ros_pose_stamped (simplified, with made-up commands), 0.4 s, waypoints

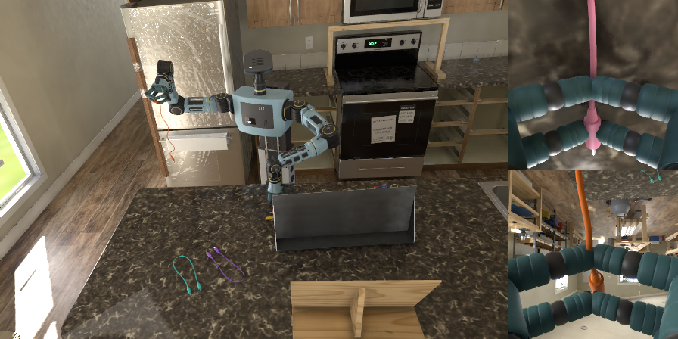R 480 -364 485, 79 21 -58, -26 96 0, 0, tips 19 -4 108, 19 5 108, -19 4 105, -19 -6 105. L 450 245 5, 0 3 -100, 100 5 0, 0, tips 19 4 107, 19 -6 107, -19 -10 106, -19 10 106. Base. Camera 1768 863 1146, -74 -41 -54, -43 90 -8
right_pose: {position: {x: 0.4796, y: -0.3637, z: 0.4853}, orientation: {x: -0.119, y: 0.880, z: 0.061, w: 0.455}}
right_gripper: {position: 0.0000}
right_thumb: {thumb_x: 0.0186, thumb_y: -0.0043, thumb_z: 0.1075}
right_index: {index_x: 0.0186, index_y: 0.0054, index_z: 0.1078}
right_middle: {middle_x: -0.0186, middle_y: 0.0039, middle_z: 0.1048}
right_ring: {ring_x: -0.0186, ring_y: -0.0057, ring_z: 0.1047}
left_pose: {position: {x: 0.4498, y: 0.2452, z: 0.0046}, orientation: {x: -0.690, y: -0.724, z: -0.011, w: 0.009}}
left_gripper: {position: 0.0000}
left_thumb: {thumb_x: 0.0185, thumb_y: 0.0042, thumb_z: 0.1068}
left_index: {index_x: 0.0186, index_y: -0.0059, index_z: 0.1068}
left_middle: {middle_x: -0.0186, middle_y: -0.0103, middle_z: 0.1064}
left_ring: {ring_x: -0.0186, ring_y: 0.0097, ring_z: 0.1064}
base: {forward: 0.0000, left: 0.0000, turn_left: 0.000}

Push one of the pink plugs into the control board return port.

right_pose: {position: {x: 0.4794, y: -0.3649, z: 0.4849}, orientation: {x: -0.118, y: 0.880, z: 0.061, w: 0.455}}
right_gripper: {position: 0.0005}
right_thumb: {thumb_x: 0.0185, thumb_y: 0.0076, thumb_z: 0.0970}
right_index: {index_x: 0.0186, index_y: -0.0133, index_z: 0.0901}
right_middle: {middle_x: -0.0186, middle_y: -0.0092, middle_z: 0.0927}
right_ring: {ring_x: -0.0186, ring_y: 0.0080, ring_z: 0.0926}
left_pose: {position: {x: 0.4753, y: 0.1820, z: 0.0354}, orientation: {x: -0.629, y: -0.777, z: -0.003, w: 0.001}}
left_thumb: {thumb_x: 0.0185, thumb_y: -0.0078, thumb_z: 0.0968}
left_index: {index_x: 0.0186, index_y: 0.0118, index_z: 0.0891}
left_middle: {middle_x: -0.0186, middle_y: 0.0067, middle_z: 0.0916}
left_ring: {ring_x: -0.0186, ring_y: -0.0071, ring_z: 0.0907}
